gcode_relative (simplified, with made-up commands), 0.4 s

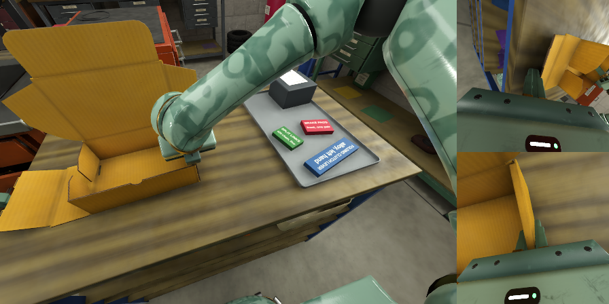R 530 -5 22, 46 3 -89, 7 -100 0, 9. L 502 386 15, 4 -61 -79, 6 -79 61, 0. Base. Head -16 50. Camera 218 -21 379, 62 -18 -77, -27 -96 0

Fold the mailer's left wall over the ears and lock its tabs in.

T1 G91 G1 X0.0 Y0.0 Z0.0 A0.0 B0.0 C0.0 S6.3
T2 G91 G1 X2.1 Y-38.6 Z7.9 A-1.5 B-0.1 C0.1 S0.2
M100 (base) -0.1 0.2 0.0
